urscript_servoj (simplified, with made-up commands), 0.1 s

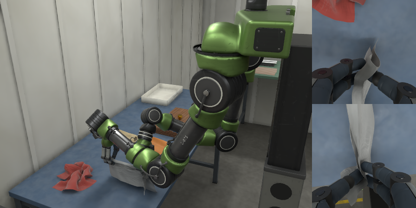R joints -33 3 115 31 -92 134, 403 50 971, 0 -1 -100, -5 -100 1, 0, tips 0 -9 145, 12 4 147, -12 3 147. L joints -13 22 90 39 -100 111, 571 40 970, 0 2 -100, -5 -100 -2, 0, tips 0 5 142, 12 -6 144, -12 -7 144. Torso joints 698. Base. Camera -71 959 1690, 39 -84 -38, -91 -41 -1
right: servoj([-0.5701, 0.0497, 2.0130, 0.5410, -1.6096, 2.3387])
right: rq_move(255)
right: set_thumb([0.000, -0.009, 0.145])
right: set_index([0.012, 0.004, 0.147])
right: set_middle([-0.012, 0.003, 0.147])
left: servoj([-0.2266, 0.3771, 1.5688, 0.6822, -1.7524, 1.9449])
left: rq_move(255)
left: set_thumb([0.000, 0.005, 0.142])
left: set_index([0.012, -0.006, 0.144])
left: set_middle([-0.012, -0.007, 0.144])
set_torso([0.698])
set_base([0.000, 0.000, 0.0000])

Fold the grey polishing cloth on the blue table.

right: servoj([-0.5858, 0.0699, 2.0569, 0.5401, -1.6608, 2.3768])
right: rq_move(254)
right: set_thumb([0.000, 0.013, 0.133])
right: set_index([0.012, -0.014, 0.138])
right: set_middle([-0.012, -0.014, 0.138])
left: servoj([-0.2142, 0.3929, 1.6106, 0.6913, -1.8006, 1.9799])
left: set_thumb([0.000, -0.007, 0.135])
left: set_index([0.012, 0.004, 0.139])
left: set_middle([-0.012, 0.004, 0.139])
set_base([0.000, 0.000, 0.0004])
